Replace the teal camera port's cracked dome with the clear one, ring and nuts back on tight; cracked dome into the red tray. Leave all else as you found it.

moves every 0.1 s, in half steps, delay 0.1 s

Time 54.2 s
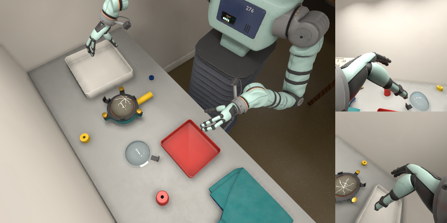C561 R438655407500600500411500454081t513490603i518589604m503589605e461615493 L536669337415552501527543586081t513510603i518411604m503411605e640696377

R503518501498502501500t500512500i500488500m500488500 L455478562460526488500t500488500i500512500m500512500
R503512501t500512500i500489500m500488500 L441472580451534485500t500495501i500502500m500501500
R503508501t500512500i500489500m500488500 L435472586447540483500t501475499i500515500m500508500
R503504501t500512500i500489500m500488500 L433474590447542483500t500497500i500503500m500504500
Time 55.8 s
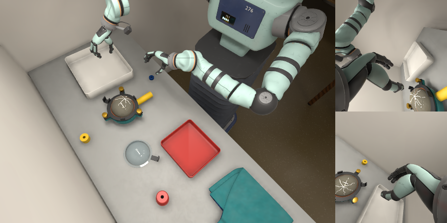C561 R438660407500600500411500454035t513516604i518563605m504563605e460617493 L485677405445583498561539431055t513495605i518427606m503427605e580646343

L495502511496508498500
L498500508497504499500
hold
hold
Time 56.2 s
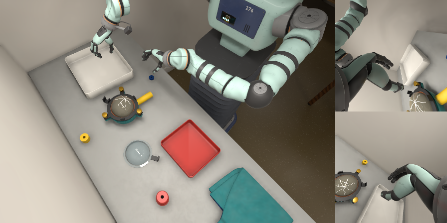C561 R438660407500600500411500454035t513516604i518563605m504563605e460617493 L483678408446584498557535426055t513495605i518427606m503427605e575640345

hold
hold
hold
L507494500
hold
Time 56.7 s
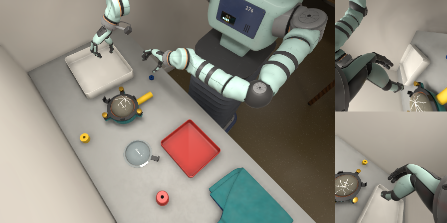C561 R438660407500600500411500454035t513516604i518563605m504563605e460617493 L483678408446584498557534425055t513495605i518427606m503427605e575640345

hold
L503496501
R503502501e499514498 L503500501
R503512501e498526497 L503512501e496510498
R503526501e496534498 L503526501502500499500e495526496
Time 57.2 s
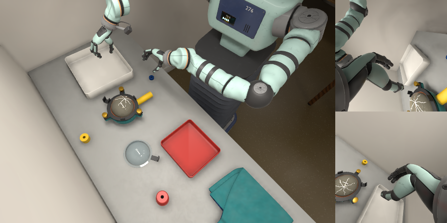C561 R438660407500600500411500454035t513516604i518563605m504563605e460618493 L483678408446584498557534425055t513495605i518427606m503427605e575641345

R502536499e496542498 L502536499e495542496
R502546499e495548496 L502546499e497552495
R503548501502500499500e493550497 L503548501e497556495
R503544501e493548497 L504544499e495554493
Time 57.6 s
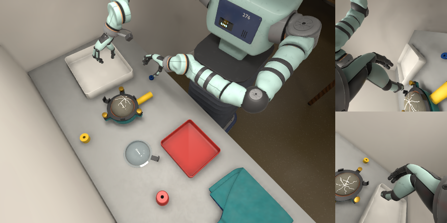C561 R438669407500600500411500454035t513516604i518563605m504563605e459626493 L483687408447585499557535426055t513495605i518427606m503427605e575649344

R503538501e493544497 L504538499e495550493
R504532499e494542499 L504534502e494546495
R504534499e494540499 L504534502e494546495
R503534501e494540499 L503532501e493546493
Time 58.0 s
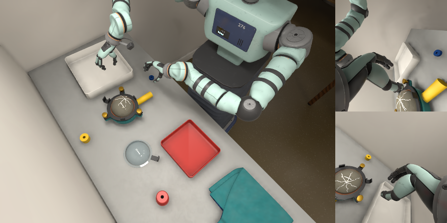C561 R438679407501600500411501454035t513516604i518563605m504563605e458636493 L483697408447585499557535426055t513495605i518427606m503427605e574661343

R503534501e494540499 L503534501e492548491
R503538501e493544497 L503540501e492552491
R503538501e493544497 L503538501e492554491
R503538501e493544497 L503538501e492554491
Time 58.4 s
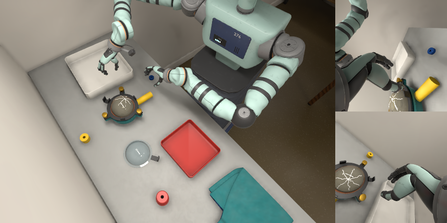C561 R438688407501600500411501454035t513516604i518563605m504563605e457645493 L483706408447585499557535426055t513495605i518427606m503427605e572672341

R504536499e493544497 L503538501e492554491
R504534502e493542497 L503536501e492554491
R504530502e493538500 L504530502e490552492
R504520502e494534499 L504522502e488546489
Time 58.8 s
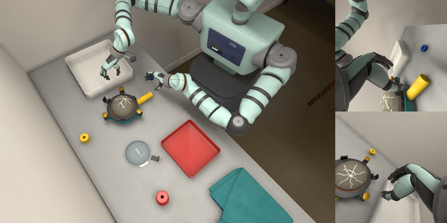C561 R438697407501600500411501454035t513516604i518563605m504563605e455654493 L483715408447585499557535426055t513495605i518427606m503427605e571685339

R506508501498500501500e494524499 L504510502e490528492
R504498499 L503500501498500501500e496510498
L504494502e501498502
Le501500502
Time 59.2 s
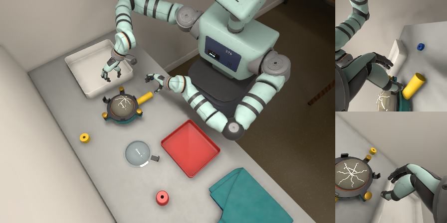C561 R438700407500600499411500454035t513516604i518563605m504563605e455658493 L483718408447585498557535426055t513495605i518427606m503427605e569691337

hold
L502500499
L502510499
R503498501 L500530500
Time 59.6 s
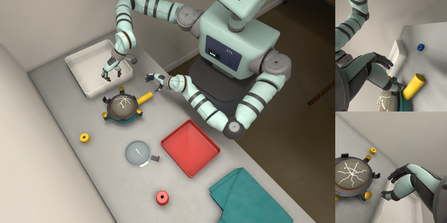C561 R438700407500600499411500454035t513516604i518563605m504563605e455658493 L483718408447585498557534425055t513495605i518427606m503427605e569691338

L497554502
L491574501
L488574501502500499500
L486558500
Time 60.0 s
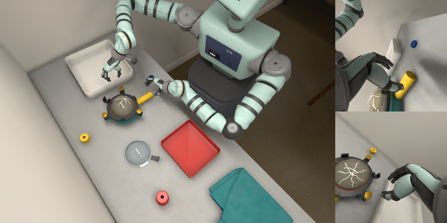C561 R438700407500600499411500454035t513516604i518563605m504563605e455658493 L481729408447585498557534425055t513495605i518427606m503427605e570698340

L486536500
L490520500
L494510499
L498504501
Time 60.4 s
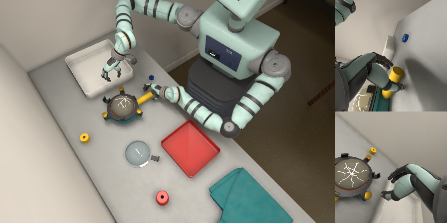C561 R438700407500600499411500454035t513516604i518563605m504563605e455658493 L478739408447585499557534426055t513495605i518427606m503427605e569702344

L500504500
hold
hold
R503510501500522500500 L500502500t501495500i500503500m500505500
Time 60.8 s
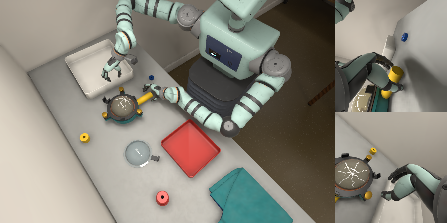C561 R438700407500600499411500454035t513516604i518563605m504563605e455658493 L478740408447585498557534426055t511494604i518427606m503427605e569702344

R508528502500548500500
R518558502502570499500 Lm500505500
R526584502503582501500 Lt502495500i500503500m500505500
R520580501502566503500 Lt502495500i500504500m500505500
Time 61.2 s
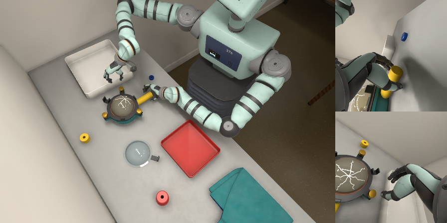C561 R440708408501600500401501485035t513516604i518563605m504563605e453662486 L477740408447585498557534426047t511491604i518430606m503431605e569702344

R513562501501542502500 Lm500505500
R507540503500524500500 Lt502496501i500505500m500505500
R504522502500512500500 Lt501496501i500506500m500505500
R503512501501506502500 Lt501496500i500506500m500505500
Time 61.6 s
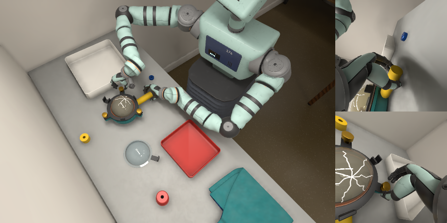C561 R442721408501600500402500520035t513516604i518563605m504563605e451667475 L477740408447585499557534426039t512487604i518434606m504436605e569703344

R503506501 Lt501495500i500507500m500505500
R504500499500500500500 Lt501499500i500507500m500506500
Li500507500m500500499
Lt501487497i500509497m500505498
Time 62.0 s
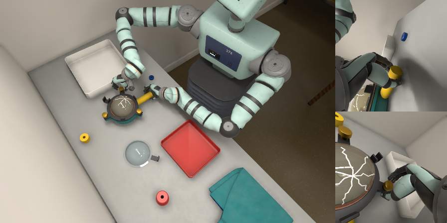C561 R442725408500600500403500524035t513516604i518563605m504563605e451668474 L477740408447585499557535426030t512483605i518440606m504441606e569703344

R502496499 Lt504464486i499522491m500512495
Lt508449468i499534481m501520491
Lt509447463i499537478m501521490
Li499538478m501523490
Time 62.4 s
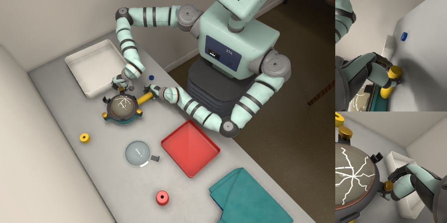C561 R442725408500600500403500524035t513516604i518563605m504563605e451668474 L477740408447585499557534426026t513481604i518443605m504442605e569703344

hold
Rt500503500i500497500m500498500 Lt508448463
R506494501t500505500i500495500m500496500 Lm495523489
Ri500495500
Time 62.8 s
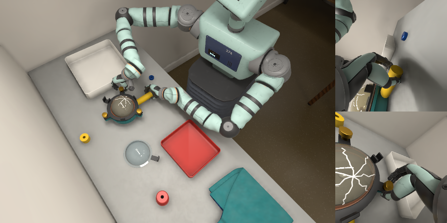C561 R442725408500600500403500524035t513516604i518563605m504563605e451668474 L477740408447585499558535426025t514480604i519443605m509442605e569703344

R503494501t500504500i500495500m500496500
Rt500504500i500495500m500496500
Ri500495500m500496500
Rt500504500m500496500
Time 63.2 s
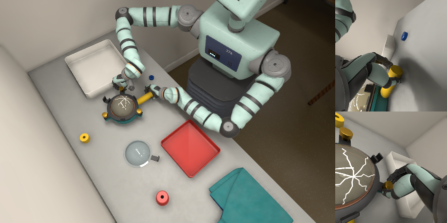C561 R443724408500600500403500524023t513521604i518556606m504558605e451668474 L477740408447585499558535426025t514481604i519443605m509442605e569703344

Rt500499500i500500499m500496500
Rm500498500
Rt501511497i500491497m500498499
R504496499t502522493i499484496m500495498
Rm500494498 Lt509448462i497537478m495524489
Ri499485496m500494498
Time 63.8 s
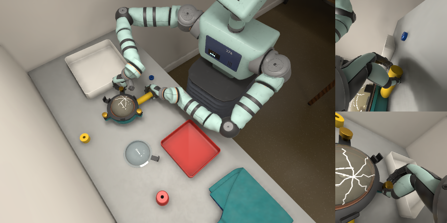C561 R443724408500600500403500524019t513523604i518555605m503555605e451668474 L477740408447585499558535426025t513481604i519443605m509442605e569703344

R503496501500490500500i499485495
R504496502500472500500t502520493m501494497
R506498501499436498500i499485494
R506498501499402498500t502523492i499483494m501493497
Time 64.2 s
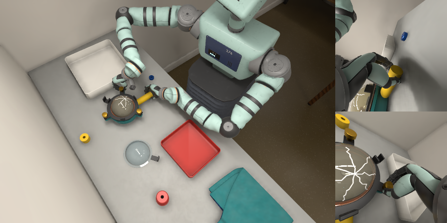C561 R443724407500600500401500514018t513523604i517554606m503555605e451668477 L477740408447585499557535426025t514481604i519443605m508442605e569703344

R505496504498386501500t502525490i500482493m500492497
R505496504498382501500t503527489i500480492m500491497
R504498502500384500500
R504498502499390498500
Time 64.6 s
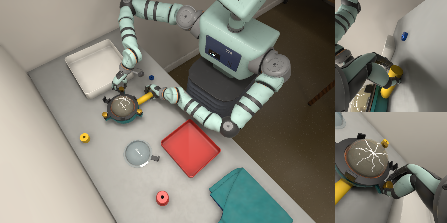C561 R443724408500600501421501439018t513524604i519554605m503555605e455666495 L477740408447585499557534426025t514481604i519443605m508442605e569703344

R504496502499396498500i496483493
R501496502497400499500
R498496501497400499500
R498496501499392498500
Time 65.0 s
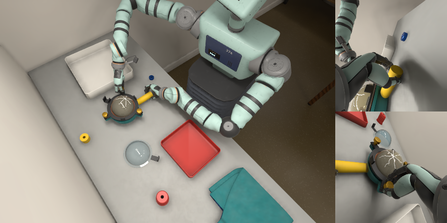C561 R443724408500600502489502401017t512524604i520552605m503555605e457663501 L477740408447585499557535426025t514481604i519443605m508442605e569703344

R500496500499386498500
R501496497499382498500
R501496497499404498500
R502496496499450498500
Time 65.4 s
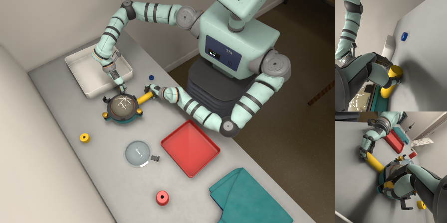C561 R443724409500600500567500426017t513524604i520552605m503555605e454673490 L477740409447585499557534426025t514480604i519443605m508442605e569703344

hold
hold
R503496501501504502500t501522492i497485494m501493497
R503496501501514502500t500509498i499494498m500497499
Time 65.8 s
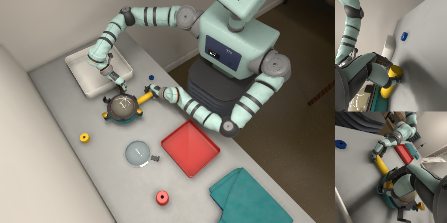C561 R443724408500600500582499442017t514524604i520552605m503554605e453675485 L477740408447585499557534426025t514480604i519443605m508442605e569703344

R503496498500548500500t500499500i501500500m500501500e505484533 Lt509448462m497525488
R503496498500582500500i501501500m500501500
R503496501500598500500t500499500i500502500m500502500 Lm498524488
R503496501500602500500t500498500i499502500m500502500 Lm502521490
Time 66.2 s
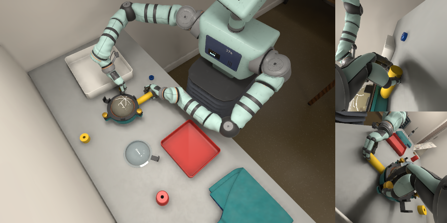C561 R443724408500600501557501418020t514522604i520554605m503556605e454671493 L477740409447585499557534426025t513480604i519443605m502442605e569703344

R503496501500600500500t500495500i500506500m500505500
R504496499498598501500t500495500i499507500m501507500
R504498499498596501500i498507499m501505500
R503496498498596501500t499498500i498503500m501501500
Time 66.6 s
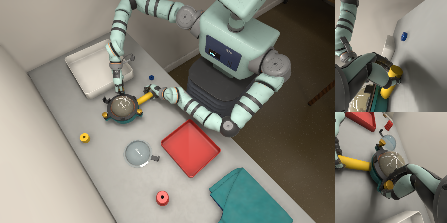C561 R443724408500600502485502401029t514519604i520560606m503561605e457662501 L477740408447585499557534425025t514480604i519443605m503442605e569702344

R503496498498600501500
R501494497498602501500i499499500
R501494497499604503500
R502496499501604502500
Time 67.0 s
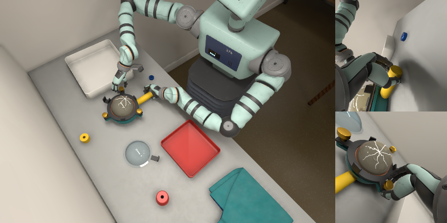C561 R443724408502600500422501437033t513517604i518563605m504562605e455665496 L477740408447585499557534425025t514480604i519443605m503442605e569702344

R502496499502602503500e481514409
R502494499502600503500
R501492497502568503500
R502494499502526503500
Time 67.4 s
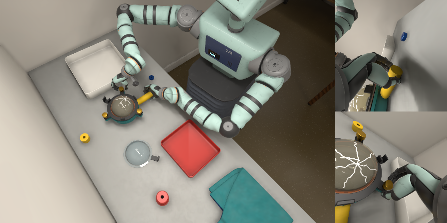C561 R443724408501600499400502509033t513517604i517562605m504562605e451668479 L477740408447585499557534425025t514480604i519443605m503442605e569703344

hold
hold
Rt500501500i500499500m500499500
R503496498t500505500i500496500m500495500
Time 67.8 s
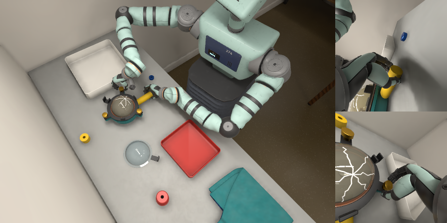C561 R443724408500600500402500520033t513517604i517562605m504562605e451667475 L477740408447585499557534425025t514480604i519443605m503442605e569703344

hold
R504494499i500496500m500495500
Rt500504500i500496500m500495500
Rt500504500i500496500m500498500
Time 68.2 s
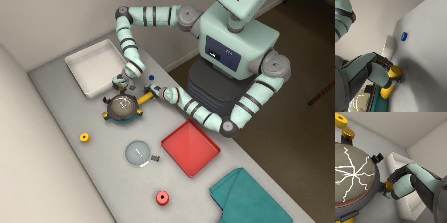C561 R443724407500600500402500520024t513521604i517558605m504557605e451667475 L477740408447585499557534425025t514480604i519443605m503442605e569703344

Rt500504500i501500500m500501500
R506496501500494500500t500502499i500498499m500498499
R506498501500458500500t500508498i500494499m500495499 Lt508448462m502522490
R503498501500418500500t501512496i499489497m500493498
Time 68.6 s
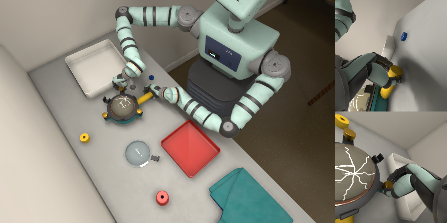C561 R443724407500600500401500514022t513523604i518558605m504557605e451667475 L477740408447585499557534425025t514480604i519443605m503442605e569703344

R504496502500398500500t500510497i499491498
R504496502500394500500t500512497 Lm496524488
R504496502497394499500t500514496i500491497
R506496501497394499500
